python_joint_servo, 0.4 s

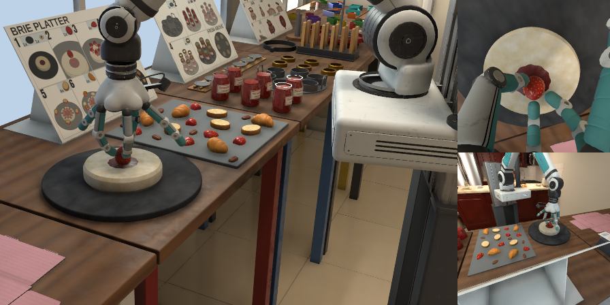R joints -10 33 105 0 42 -73, 580 91 946, 0 0 -100, 12 99 0, 33, tips 0 -24 147, 112 -36 129, 15 20 147, -14 20 147, -113 -37 129. Torso joints 733. Camera 211 1123 1413, 13 -91 -40, -99 -16 4
arm.servo_j([-0.174, 0.581, 1.831, -0.004, 0.726, -1.279])
arm.gripper.move(0.033)
arm.move_thumb(0.000, -0.024, 0.147)
arm.move_index(0.112, -0.036, 0.129)
arm.move_middle(0.015, 0.020, 0.147)
arm.move_ring(-0.014, 0.020, 0.147)
arm.move_little(-0.113, -0.037, 0.129)
torso.move(0.733)

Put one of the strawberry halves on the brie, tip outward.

arm.servo_j([-0.049, 0.431, 1.949, 0.005, 0.763, -1.618])
arm.gripper.move(0.031)
arm.move_thumb(0.000, -0.025, 0.146)
arm.move_middle(0.014, 0.019, 0.147)
arm.move_ring(-0.013, 0.018, 0.146)
arm.move_little(-0.112, -0.037, 0.129)
